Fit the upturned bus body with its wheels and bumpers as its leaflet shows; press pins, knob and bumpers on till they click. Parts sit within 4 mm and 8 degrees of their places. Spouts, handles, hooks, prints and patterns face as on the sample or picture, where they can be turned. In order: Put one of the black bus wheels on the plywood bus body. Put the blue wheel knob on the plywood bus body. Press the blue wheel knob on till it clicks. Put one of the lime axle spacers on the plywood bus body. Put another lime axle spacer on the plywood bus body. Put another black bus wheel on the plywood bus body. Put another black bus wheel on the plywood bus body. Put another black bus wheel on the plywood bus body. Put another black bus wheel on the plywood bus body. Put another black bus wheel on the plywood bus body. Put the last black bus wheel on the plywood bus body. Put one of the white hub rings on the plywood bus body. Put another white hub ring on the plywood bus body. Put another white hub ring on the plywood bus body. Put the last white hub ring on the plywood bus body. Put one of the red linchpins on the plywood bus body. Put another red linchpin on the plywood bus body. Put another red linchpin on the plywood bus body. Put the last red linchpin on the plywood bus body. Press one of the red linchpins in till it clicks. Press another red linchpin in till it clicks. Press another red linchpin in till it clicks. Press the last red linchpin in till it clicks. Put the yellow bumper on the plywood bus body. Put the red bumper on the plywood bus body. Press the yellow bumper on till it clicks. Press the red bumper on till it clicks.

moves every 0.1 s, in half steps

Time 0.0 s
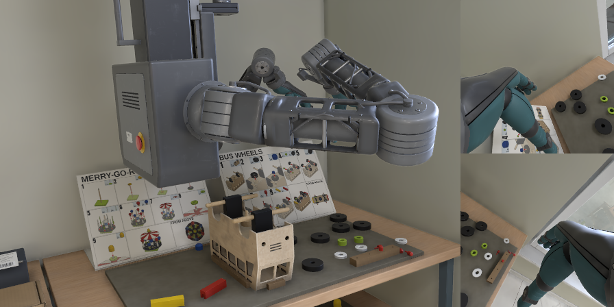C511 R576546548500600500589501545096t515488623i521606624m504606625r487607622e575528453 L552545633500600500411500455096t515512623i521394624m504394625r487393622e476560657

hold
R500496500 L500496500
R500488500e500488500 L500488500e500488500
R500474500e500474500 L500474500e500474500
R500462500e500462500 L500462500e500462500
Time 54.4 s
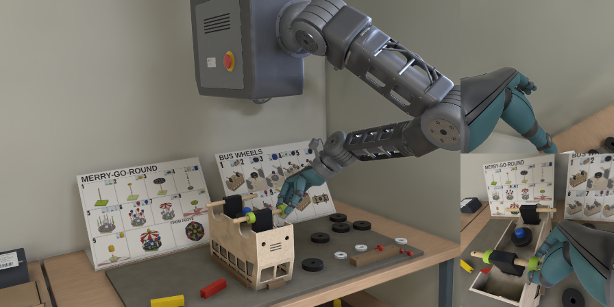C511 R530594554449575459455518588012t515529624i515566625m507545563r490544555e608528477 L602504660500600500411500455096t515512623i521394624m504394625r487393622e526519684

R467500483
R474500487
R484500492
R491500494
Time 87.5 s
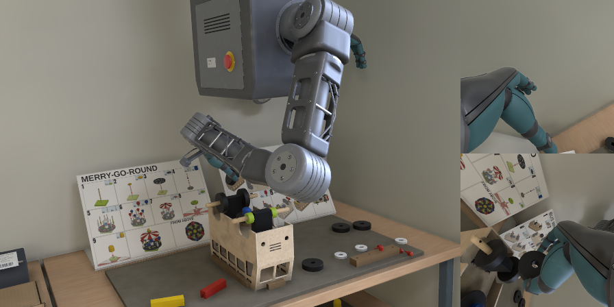C511 R494574581560575526469492595035t516513624i515581625m507545563r490543556e530550476 L602504660500600500411499455096t515512623i521394624m504394625r487393622e526519684

R397514457507492465500t500523496i502477496e453490515
R399522458506492467500t500520497i502479497e451492523
R403534461506490468500t500518498i502482498
R425556469505492470500t500516498i502483498
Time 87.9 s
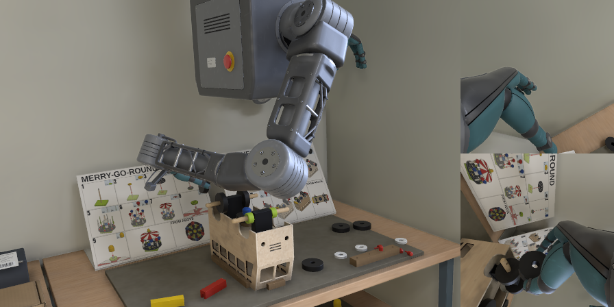C511 R474577572575557534462496592036t516512624i515581625m507545563r490543556e521549480 L602504660500600500411499455096t515512623i521394624m504394625r487393622e526519684

R463582484505492472500
R498588501504494476500t501520497i502480497
R522566512502496484500t501524497i502476496
R522534512500498492500t502525496i503474495
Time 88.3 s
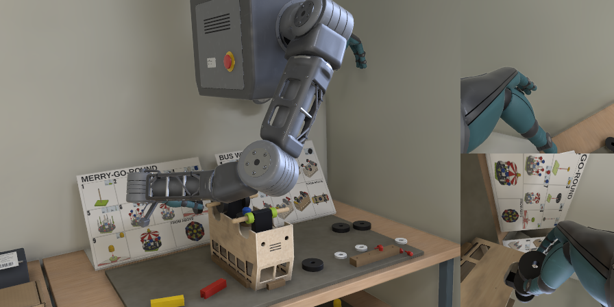C511 R471592571582542539458499591036t515512624i515581625m507545563r490543556e519550487 L602504660500600500411500455096t515512623i521394624m504394625r487393622e526519684

R515514506
Rt501525496
hold
hold
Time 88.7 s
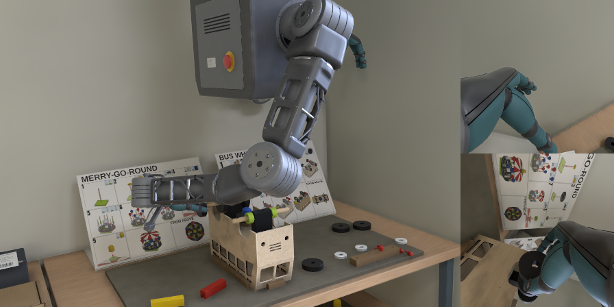C511 R473594572582541539457500590035t515512624i515581625m507545563r490543556e520551487 L602504660500600500411500455096t515512623i521394624m504394625r487393622e526519684

R504498499500496500500
R509498498500492502500
R512500501
R515500506
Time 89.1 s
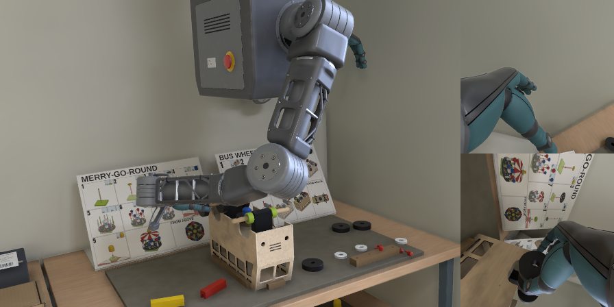C511 R474593572581542542454500589035t515512624i515581625m507545563r490543556e523551485 L603504660500600500411500455096t515512623i521394624m504394625r487393622e526519684

R521500514
R531500516
R539500518
R535500517
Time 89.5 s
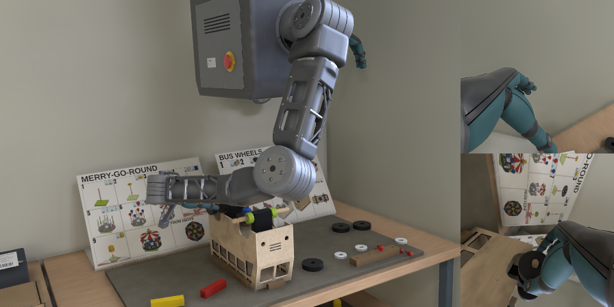C511 R481593576580542542454500589035t515512624i516581625m507545563r490543556e526553485 L602504660500600500411500455096t515512623i521394624m504394625r487393622e526519684

R526500513
R516500508
R509500506
R503500503
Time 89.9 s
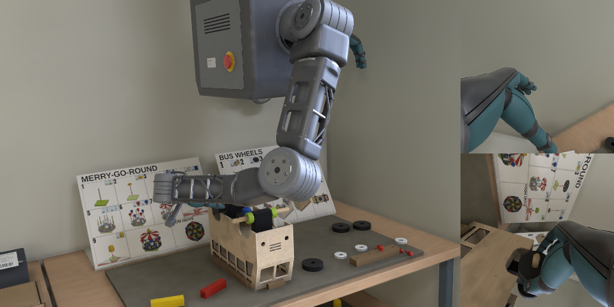C511 R484593577581542542454500589035t515512624i516581625m507545563r490543556e529553484 L602504660500600500411500455096t515512623i521394624m504394625r487393622e526519684

hold
Rt503525496i502475496
R500500500
hold
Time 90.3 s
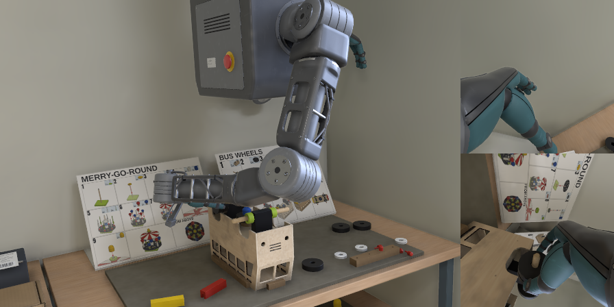C511 R484593577581542542454500589036t516512624i515581626m507545563r490543556e529553484 L602504660500600500411500455096t515512623i521394624m504394625r487393622e526519684

hold
Rt501520497i502480497
Rt500507500i500493500
Rt500499500i500501500
Rt500497500i500503500
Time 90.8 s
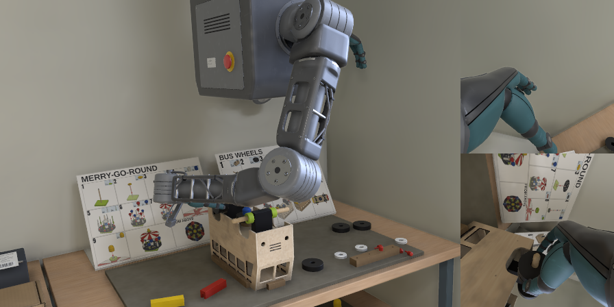C511 R484593577581542542454500589038t516510625i515582626m507545563r490543556e529553484 L602504660500600500411500455096t515512623i521394624m504394625r487393622e526519684

Rt500495500i500505500
Rt499493500i500507500m500499505r500498504
Rt499495500m500498507r501497506
Rt499498500i500503500m500498508r501497507
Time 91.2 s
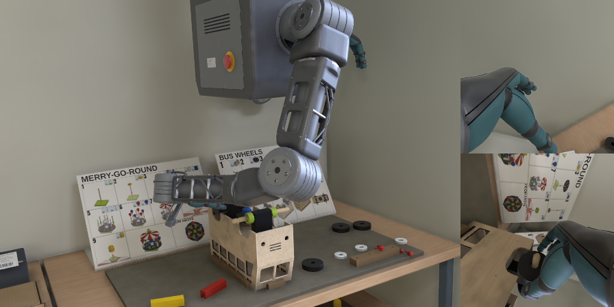C511 R484593577581542542454500589047t516504625i515589626m507543568r490540560e529553484 L602504660500600500411500455096t515512623i521394624m504394625r487393622e526519684

Rm500500506r500499506
Rm500501504r500500504
Rm500501503r500501503
hold
hold
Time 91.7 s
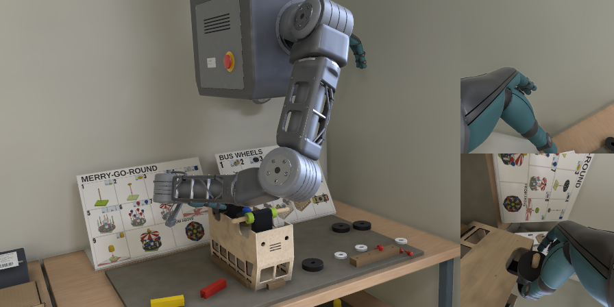C511 R484593577581542542454500589047t515504625i515589626m507543574r490540566e529553484 L602504660500600500411500455096t515512623i521394624m504394625r487393622e526519684

R480486489t500498500i500501500
R467472483500500502500
R495460495501504511500e501496490
R549456517502510517500e531502483
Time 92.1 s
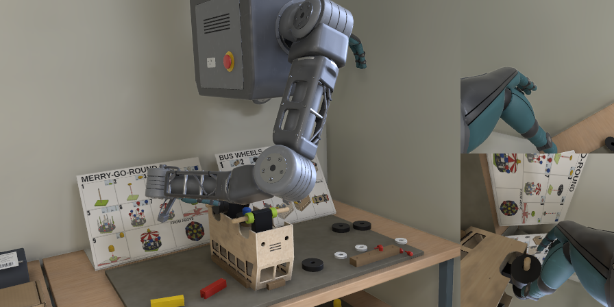C511 R480589575580545541455498589049t515503625i515590626m507543574r490540566e527552483 L602504660499600500411499455096t515512623i521394624m504394625r487393622e526519684

R589462533502512523500e546506481
R599470540501514527500e548506481
R601478542500516531500e547506487
R603480543502518532500
